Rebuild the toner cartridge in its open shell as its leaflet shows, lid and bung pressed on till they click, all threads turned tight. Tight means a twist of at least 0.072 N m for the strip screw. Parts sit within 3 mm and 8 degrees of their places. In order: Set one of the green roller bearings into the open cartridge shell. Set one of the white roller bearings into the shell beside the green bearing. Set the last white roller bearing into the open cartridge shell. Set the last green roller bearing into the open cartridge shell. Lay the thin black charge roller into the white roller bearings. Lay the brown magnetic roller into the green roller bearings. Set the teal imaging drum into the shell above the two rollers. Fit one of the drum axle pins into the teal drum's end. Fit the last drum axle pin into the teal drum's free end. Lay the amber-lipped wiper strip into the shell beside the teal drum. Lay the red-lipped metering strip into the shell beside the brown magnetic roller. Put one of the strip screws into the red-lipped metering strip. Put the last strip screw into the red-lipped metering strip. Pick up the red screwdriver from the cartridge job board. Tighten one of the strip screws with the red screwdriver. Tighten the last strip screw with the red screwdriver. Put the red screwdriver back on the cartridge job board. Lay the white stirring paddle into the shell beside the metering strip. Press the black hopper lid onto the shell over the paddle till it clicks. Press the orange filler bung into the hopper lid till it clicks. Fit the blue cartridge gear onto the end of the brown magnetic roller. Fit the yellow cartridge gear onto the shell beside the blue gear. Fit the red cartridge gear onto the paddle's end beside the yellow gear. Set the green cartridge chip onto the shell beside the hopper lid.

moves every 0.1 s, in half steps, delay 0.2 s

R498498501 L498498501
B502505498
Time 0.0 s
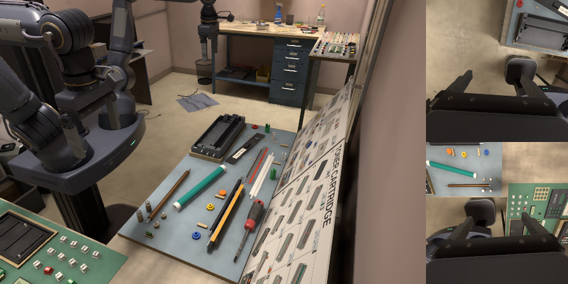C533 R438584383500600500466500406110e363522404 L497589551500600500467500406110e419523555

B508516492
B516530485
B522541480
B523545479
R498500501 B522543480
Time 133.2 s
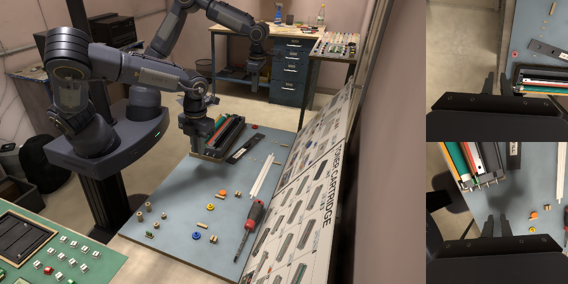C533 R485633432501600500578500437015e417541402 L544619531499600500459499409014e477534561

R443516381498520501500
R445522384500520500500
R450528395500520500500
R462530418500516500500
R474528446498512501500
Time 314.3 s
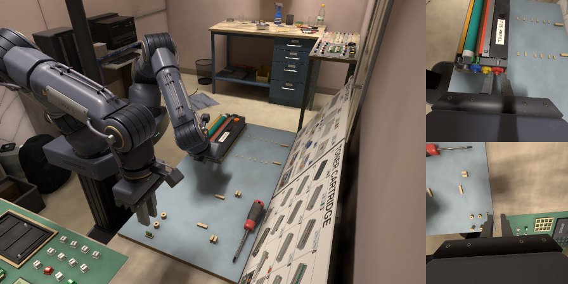C533 R465620359500600500459500409016e399540396 L500647451526576559591500459016e458560477

R466550561 L498456501499504503500
R465568564 L513444534495514513500
R471578554 L529442570492526526500
R482572539 L544448601490536533500
R493552518 L551458615488540533500
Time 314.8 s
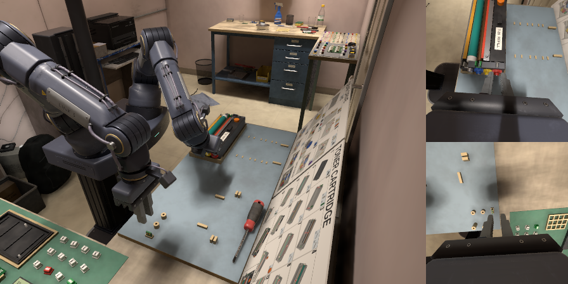C533 R459634370500600500459500409016e396537398 L501637454525579555588505453016e460548487

R498532505 L552470619490540531500
R497520503 L552476619488538527500
R498512501 L553480621487538525500
L553480625489540525500
R499500503 L551484622490538522500
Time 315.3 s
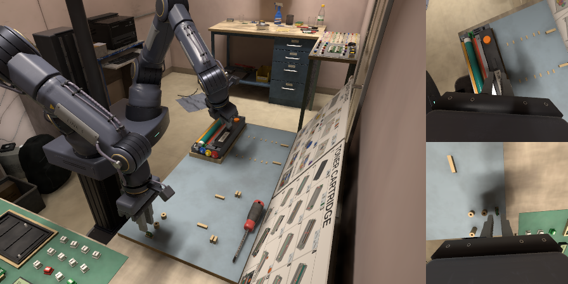C533 R457645374500600500459500409016e398540396 L515628484518591538561520424016e469531520

L554484623487538521500
L554486623487538519500
L555486624488538516500
L555486624487538515500
L555486624486538513500
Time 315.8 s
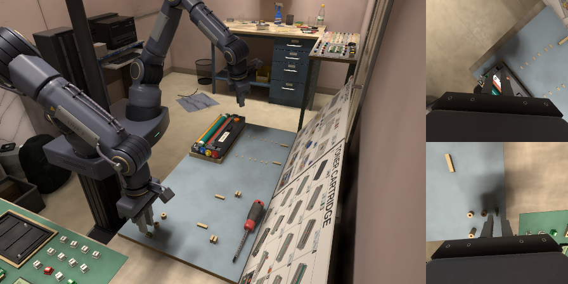C533 R457646374500600500459500409016e398540396 L530624517510597522527519405016e471528547

L554486623488536512500
L551486622487534510500
L551484615488532507500
L546482609490528507500
L538484591492522506500
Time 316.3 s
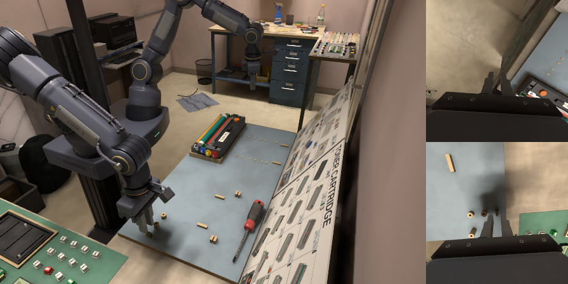C533 R457646374500600500459500409016e398540396 L547620553503600506490506401016e474532562

L530486572493518503500
L521490548496512502500
L511494530498506501500
L503496512
L500498504
